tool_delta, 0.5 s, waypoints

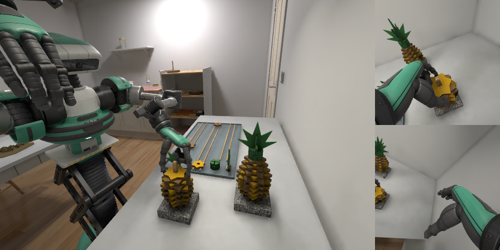R -224 39 274, 0 100 0, 83 0 -56, 96, tips 15 -12 123, 21 106 124, 4 106 125, -13 107 122, -28 104 102. L -59 316 456, -12 92 -38, -95 2 32, 46, tips 15 -5 124, 15 -89 126, 6 -44 74, -10 -40 66, -21 -39 59. Base. Camera 468, -2 35 94, 100 7 0

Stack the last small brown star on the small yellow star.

R501500500500500500500t500500500 L457503469495500510505t500504500i500497500m500500501r500500501l500500500 B500500500
